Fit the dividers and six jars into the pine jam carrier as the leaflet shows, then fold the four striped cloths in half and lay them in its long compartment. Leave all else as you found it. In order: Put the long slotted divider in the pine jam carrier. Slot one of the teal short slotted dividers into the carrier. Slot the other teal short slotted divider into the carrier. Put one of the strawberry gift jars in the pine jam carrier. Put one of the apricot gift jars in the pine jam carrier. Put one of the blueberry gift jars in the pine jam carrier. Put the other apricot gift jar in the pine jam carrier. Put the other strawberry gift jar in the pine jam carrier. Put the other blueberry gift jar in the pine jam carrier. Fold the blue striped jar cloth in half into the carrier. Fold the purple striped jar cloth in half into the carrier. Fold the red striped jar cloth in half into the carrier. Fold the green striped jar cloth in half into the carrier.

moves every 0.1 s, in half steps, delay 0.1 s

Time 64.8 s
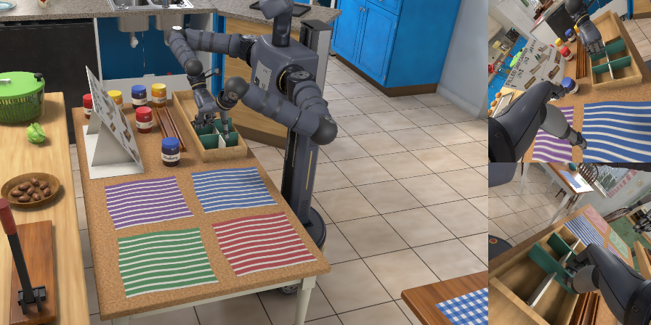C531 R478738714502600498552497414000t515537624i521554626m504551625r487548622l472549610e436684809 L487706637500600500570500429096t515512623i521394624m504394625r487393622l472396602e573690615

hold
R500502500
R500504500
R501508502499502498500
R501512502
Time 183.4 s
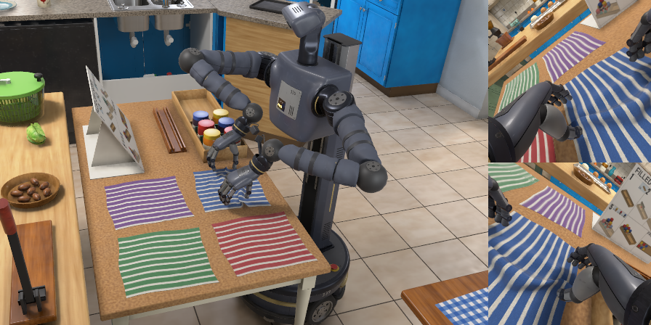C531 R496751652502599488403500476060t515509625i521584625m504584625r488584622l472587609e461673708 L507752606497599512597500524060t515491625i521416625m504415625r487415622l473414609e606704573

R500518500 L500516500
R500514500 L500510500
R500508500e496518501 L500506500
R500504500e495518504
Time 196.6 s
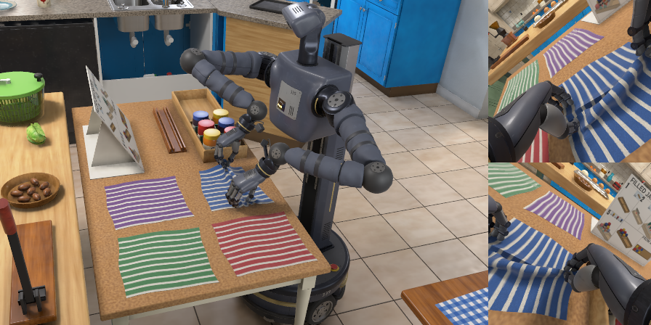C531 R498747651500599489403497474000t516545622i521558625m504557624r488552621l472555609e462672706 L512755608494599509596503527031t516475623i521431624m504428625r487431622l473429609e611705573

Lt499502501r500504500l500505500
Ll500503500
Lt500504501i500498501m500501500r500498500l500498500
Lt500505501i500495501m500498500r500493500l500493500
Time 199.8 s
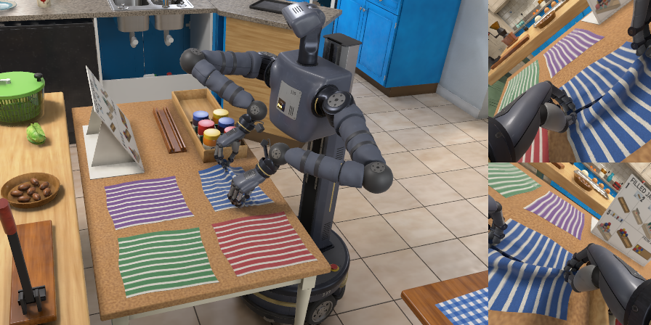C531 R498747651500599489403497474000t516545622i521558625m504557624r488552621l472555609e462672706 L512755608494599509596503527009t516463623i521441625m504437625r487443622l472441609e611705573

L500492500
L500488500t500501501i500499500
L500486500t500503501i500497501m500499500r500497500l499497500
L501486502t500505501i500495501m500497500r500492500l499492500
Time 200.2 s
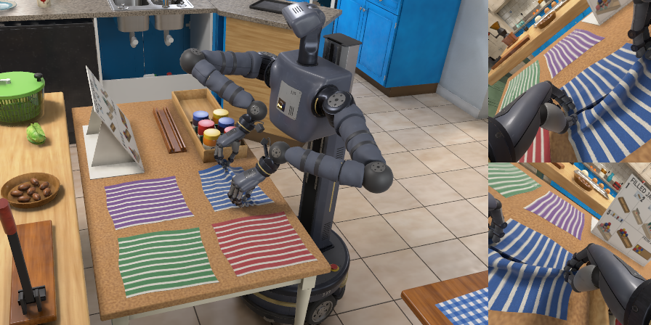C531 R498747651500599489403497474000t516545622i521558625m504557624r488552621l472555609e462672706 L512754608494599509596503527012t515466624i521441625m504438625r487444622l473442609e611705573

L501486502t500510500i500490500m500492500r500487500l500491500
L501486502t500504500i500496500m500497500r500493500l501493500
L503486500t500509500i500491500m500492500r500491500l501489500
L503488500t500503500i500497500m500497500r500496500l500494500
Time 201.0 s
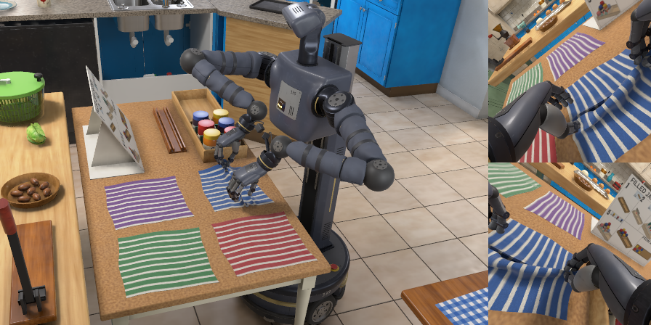C531 R498747651500599489403497474000t516545622i521558625m504557624r488552621l472555609e462672706 L512749608494599509596503527041t515481624i521425626m504425625r487424622l473422609e611703573

Lt500509500i500492500m500492500r500492500l501495500
L503500500t500503500i500497500m500497500r500497500l500497500
L503500503t500508500i500493500m500492500r500492500l500494500
L503500503t500504500i500497500m500497500r500497500
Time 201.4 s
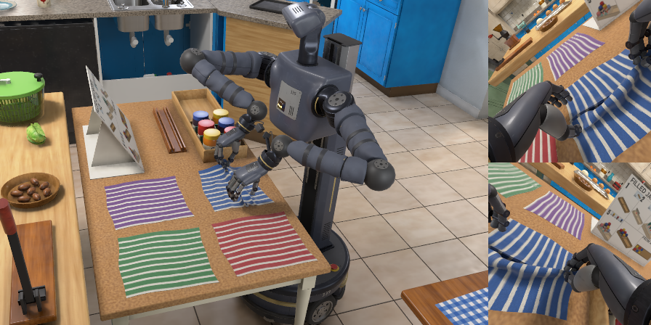C531 R498747651500599489403497474000t516545622i521558625m504557624r488552621l472555609e462672706 L513748608494599509596503527055t515488625i521418626m504418625r487417622l473416609e612703573

Lt500506500i500494500m500494500r500494500l501497500
L503500500t500504500
L504500502l500497499
hold
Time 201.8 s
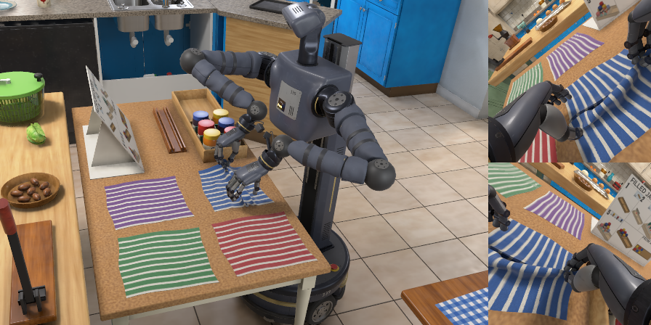C531 R498747651500599489403497474000t516545622i521558625m504557624r488552621l472555609e462672706 L513748608494599509596503527068t515494625i521412626m504412625r487411622l473411609e612702573

hold
Li500499500m500501500r500501500l499499500
L503502500t500496500i500503500m500504500r500504500l499501500
L507506502m500505500r500505500l500503500
L511510504t500496500m500505500r500505500l500504500
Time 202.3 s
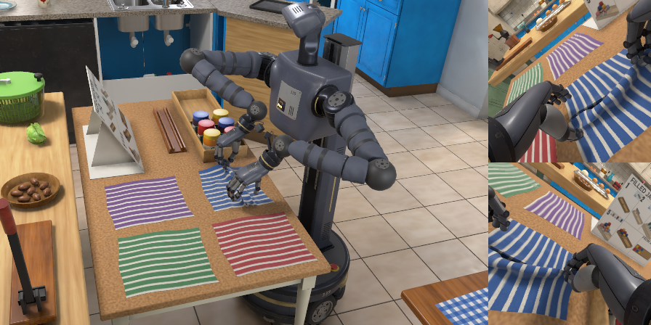C531 R498747651500599489403497474000t516545622i521558625m504557624r488552621l472555609e462672706 L514748609494599509596503527068t515495625i521411626m504412625r487412622l472411609e613702573

L511512504t500496500i500503500m500505500r500505500l500505500
L508514503i500503500
L507516505t500496500i500503500
L504516502i500504500
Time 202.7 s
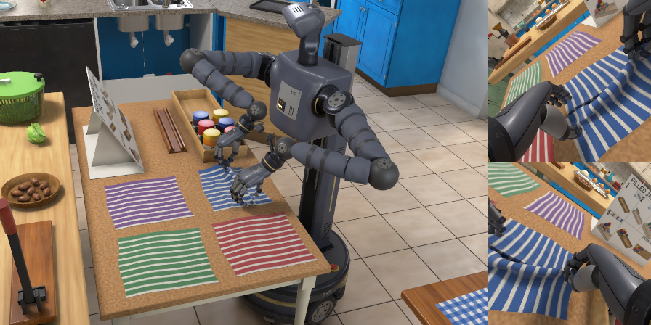C531 R498747651500599489403497474000t516545622i521558625m504557624r488552621l472555609e462672706 L516751609494599509596503527058t515490625i521416626m504419626r487418622l473417609e615702574

L503516500i500501500m500502500
L500514500t500492499i500503499m500503499
L500512500t500499500i500501500m500500499
L500508500m500499500
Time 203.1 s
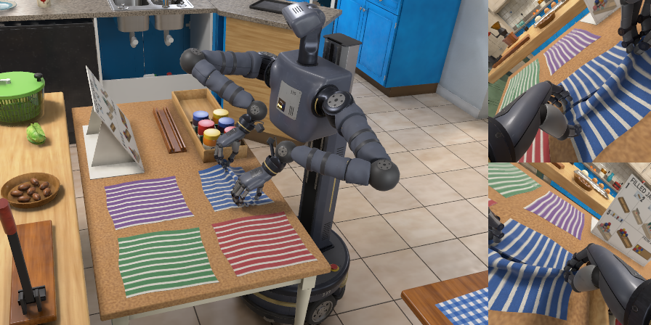C531 R498747651499599489403497474000t516545622i521558625m504557624r488552621l472555609e462672706 L517754609494599509596503527050t515485624i521419626m504421625r487419622l473418609e615703574

L500504500t500504500
hold
Lt500506500i500498499m500498500r500499500l500498500
L503504500t500507500
L504504502t500510500i500497500m500497500r500497500l500497500
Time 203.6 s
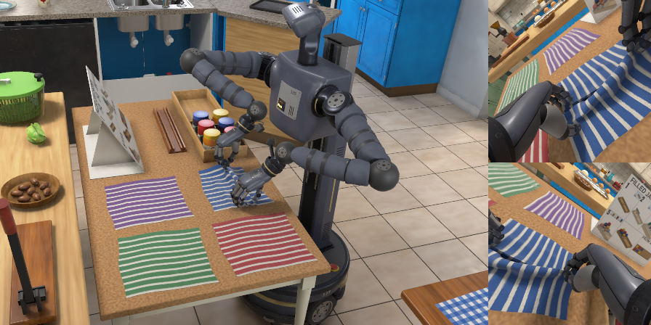C531 R498747651499599489403497474000t516545622i521558625m504557624r488552621l472555609e462672706 L517755609494599509596503527050t515484624i521419626m504420625r487419622l473417609e615704574

L507504502t500511500m500497500r500497500l500497500
L507504502t500512500i500498500m500497500r500497500
L508504503t499513500i500498500m500497500r500497500l500497500
L508504503t499513500i500497500m500497500r500497500
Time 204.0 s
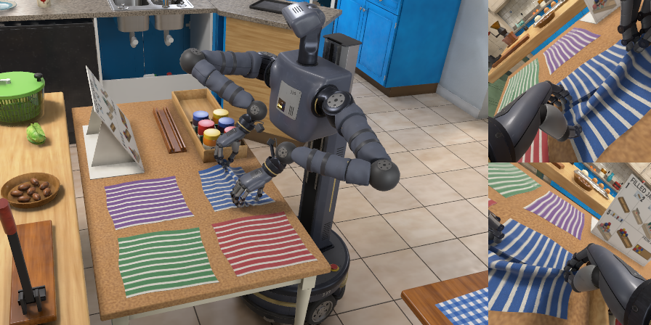C531 R498747651500599489403497474000t516545622i521558625m504557624r488552621l472555609e462672706 L517755610494599509596503527058t515489624i521416625m504416625r487415622l472413609e616703574

L507504502t499514499i500496500m500497500r500497500l500497499
L507504502t500513499m500497500r500497500
L507504502t500511499i500497500m500497500r500497500l500497499
L507504502t500510499i500496500m500495500r500496500l500494498
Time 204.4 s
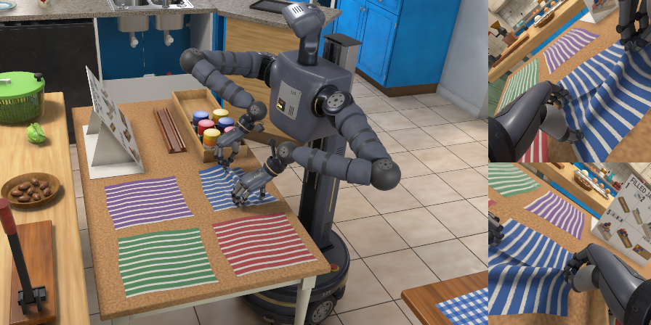C531 R498747651500599489403497474000t516545622i521558625m504557624r488552621l472555609e462672706 L518755610494599509596503527072t515499624i521412625m504412625r487411622l473411609e617703574

L507502502
L507502502t499508499i500496500m500496500r500496500l500496498
L507502502t499504499
L507502502t499503499i500496500m500496500r500496500l500497499
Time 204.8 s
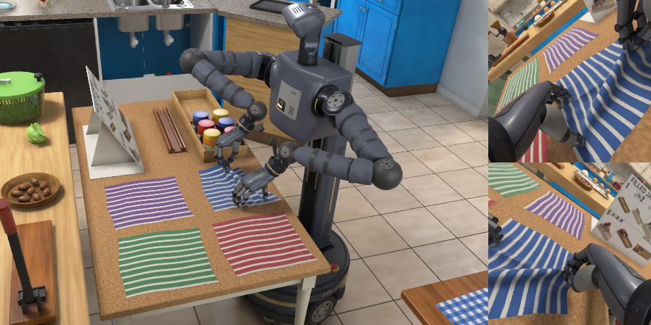C531 R498747651500599489403497474000t516545622i521558625m504557624r488552621l472555609e462672706 L519755610494599509596503527086t515508623i521407625m504407625r487407622l473406607e618703575

Lt500501500
L504500502i500496500m500495500r500496500l499494498
L504500502t500500501i500498500
L504502502t500501500i500497500m500494500r500496500l500496498
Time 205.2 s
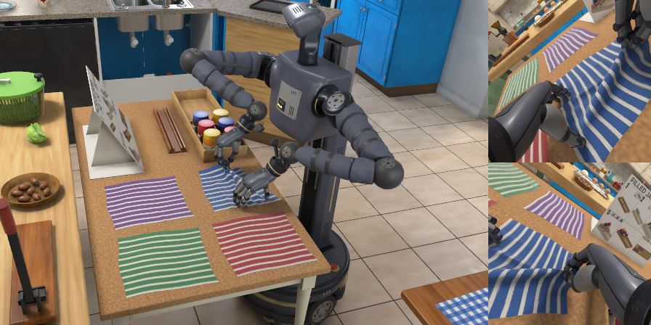C531 R498747651500599489403497474000t516545622i521558625m504557624r488552621l472555609e462672706 L520755610494599509596503527092t515509623i521403625m504403625r487403622l473403606e619702575

L504502502t500501500m500498500
L507502502m500501500
hold
Lt500502499m500501500
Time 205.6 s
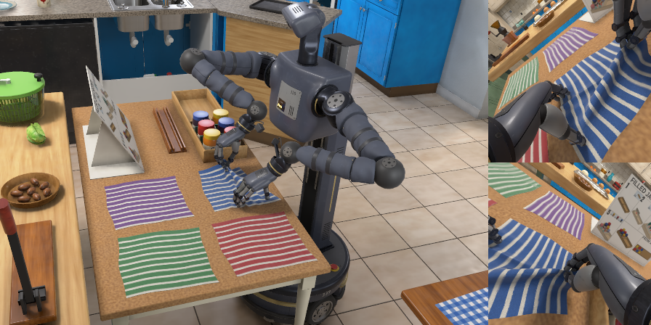C531 R498747651500599489403497474000t516545622i521558625m504557624r488552621l472555609e462672706 L521755611494599509596503527093t515508624i521400625m504399625r487399622l472399604e619702575

Lt500501500
hold
L500500500
L500496500
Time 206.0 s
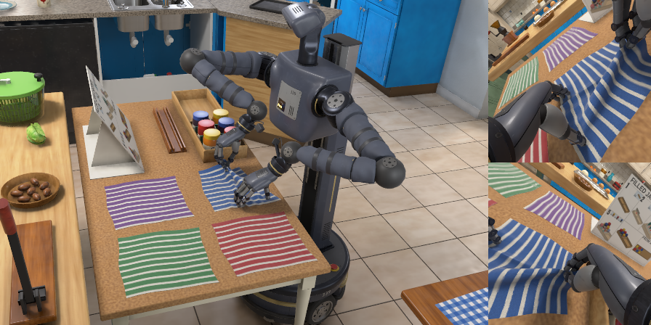C531 R498747651500599489403497474000t516545622i521558625m504557624r488552621l472555609e462672706 L522755611494599509596503527093t515508624i521400625m504400625r487399622l472399604e620701575

L500492500t500497500i500502500m500503500r500503500l500502501
L497488500t500493502i500504501r500506500l500505502
L494488500t500485502i500508501m500505500r500506500l500505502
L490488498t500497499i500503499r500502500l500501500
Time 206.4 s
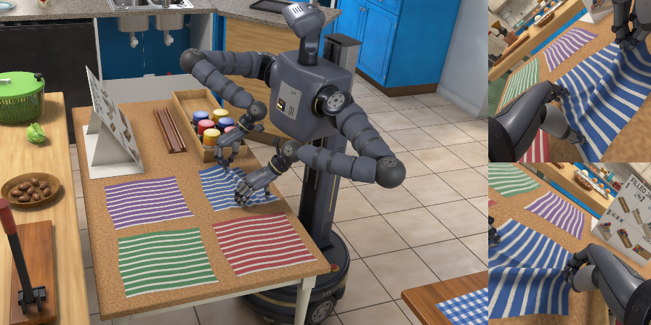C531 R498747651500599489403497474000t516545622i521558625m504557624r488552621l472555609e462672706 L522754611494599509596503527088t515505625i521402626m504402625r487402622l472402606e620701575

L487490498i500502499m500505500r500503500l500502501
L485492498t500503498i500501499e485498495
L483496496t500498500i500503500r500505500l500505502
L485500498t500486501i500509501m500505500
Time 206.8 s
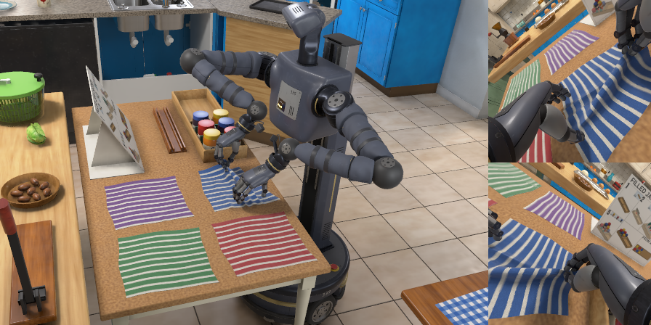C531 R498747651499599489403497474000t516545622i521558625m504557624r488552621l472555609e462672706 L519752610494599509596503527078t515500624i521407625m504407625r487407622l472405607e617701574

L486502499t500494500i500506500m500505500r500505500l500504502
L487504498t500497500m500505500l500503501
L489508496t500498500i500502500m500502500
L493510498t500501500i500499500
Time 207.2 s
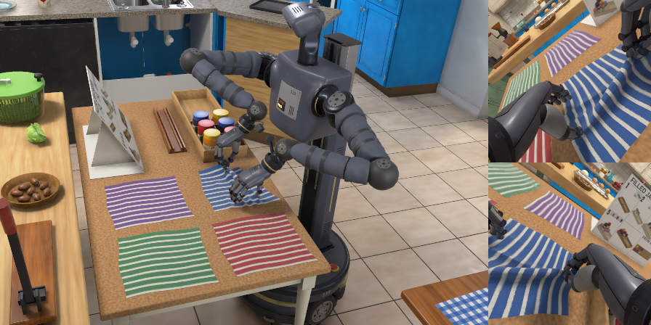C531 R498747651499599489403497474000t516545622i521558625m504557624r488552621l472555609e462672706 L516752610494599509596503527064t515492625i521414625m504413625r487412622l472410609e614702574

L497510500t500501500i500499500
L498510501
L500510500
L500508500
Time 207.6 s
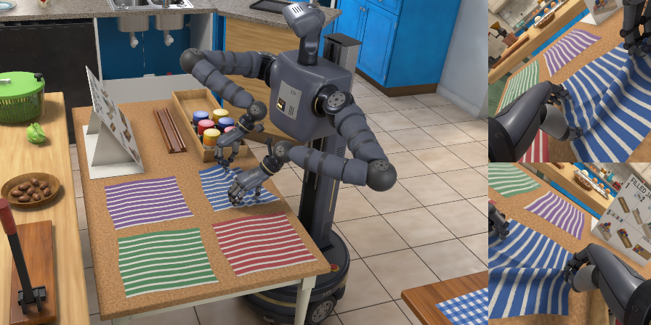C531 R498747651500599489403497474000t516545622i521558625m504557624r488552621l472555609e462672706 L515754610494599509596503527064t515492625i521414625m504413625r487413622l472411609e613704574

Lt500499500i500502500m500502500r500502500l500501500
Lt500497500m500501500r500506500l500505500
L503504500t500498500i500503500m500503500r500503500l500502500
L504504502t500495500m500501500r500505500l500504500
